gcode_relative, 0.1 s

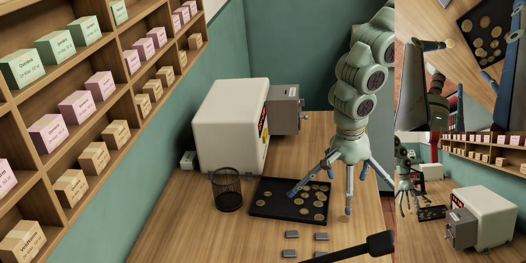R 460 246 47, 0 -15 -99, -2 -99 15, 116, tips 0 -64 192, 138 -45 166, 38 52 192, -38 52 192, -135 -44 168. Camera 520 1064 717, 31 -82 -49, -95 -27 -16

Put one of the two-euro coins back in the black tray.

G91 G1 X2.3 Y9.4 Z-2.1 A1.8 B-0.4 C-0.4 S100.7
M100 (thumb) 0.0 1.4 0.0
M100 (middle) -2.7 -3.7 0.0
M100 (ring) 2.4 -3.3 0.0
